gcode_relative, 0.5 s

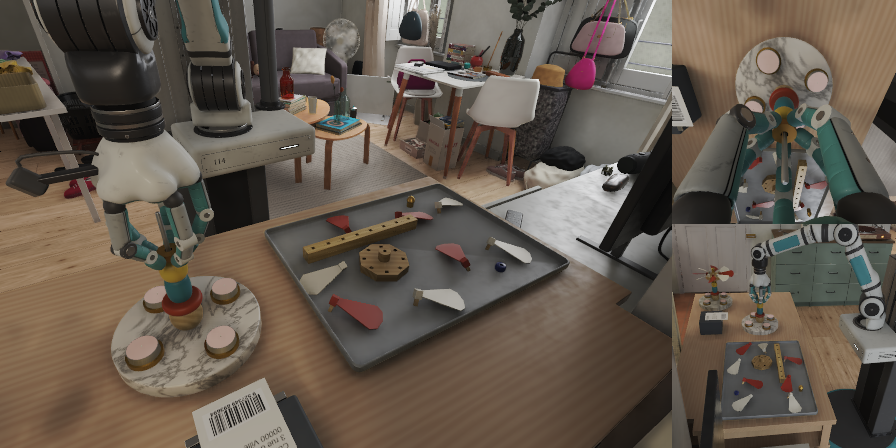R 562 -233 155, 0 0 -100, -58 81 0, 21, tips 0 -19 146, 19 -7 146, 12 15 146, -11 14 146, -18 -5 146. Base. Camera 959 -259 431, -68 47 -56, 55 83 3

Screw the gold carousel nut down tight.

G91 G1 X0.3 Y-0.3 Z-0.2 A-0.1 B0.1 C-56.4 S5.7
M100 (thumb) 0.0 3.5 -2.5
M100 (index) -5.7 2.0 -4.0
M100 (middle) -3.6 -3.6 -3.1
M100 (ring) 3.4 -4.6 -4.0
M100 (little) 4.8 0.3 -3.7
